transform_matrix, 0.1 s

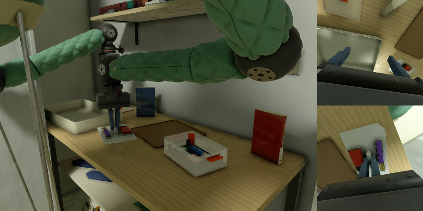R 470 242 816, 0 0 -100, -93 36 0, 8. L 623 509 945, 0 0 -100, 0 -100 0, 110. Camera 54 -447 1097, 65 71 -25, 74 -68 -1
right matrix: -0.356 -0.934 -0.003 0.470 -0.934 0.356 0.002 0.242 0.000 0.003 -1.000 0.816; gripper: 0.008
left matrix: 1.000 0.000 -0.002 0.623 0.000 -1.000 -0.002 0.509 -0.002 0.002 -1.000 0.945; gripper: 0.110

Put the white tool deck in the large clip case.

right matrix: -0.614 -0.789 0.005 0.480 -0.789 0.614 -0.001 0.219 -0.003 -0.004 -1.000 0.827; gripper: 0.000
left matrix: 1.000 0.000 -0.001 0.623 0.000 -1.000 0.000 0.508 -0.001 0.000 -1.000 0.945
